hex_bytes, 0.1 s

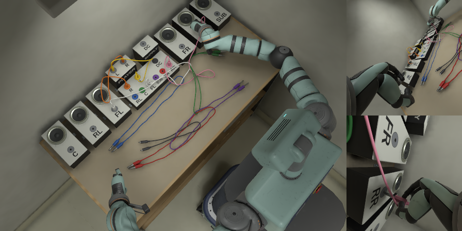R 125 1310 924, 34 58 74, -91 1 41, 3, tips 15 27 91, 15 48 93, 5 38 53. L -187 1190 179, -8 97 25, 29 26 -92, 12, tips 14 -22 90, 14 -57 91, 5 -37 62. Base. Camera 1421, 0 94 34, 100 0 0

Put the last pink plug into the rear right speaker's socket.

81680080F800800800FFF800800800800800800800800800800800800800800800D7F800800800800800800800800800800800800
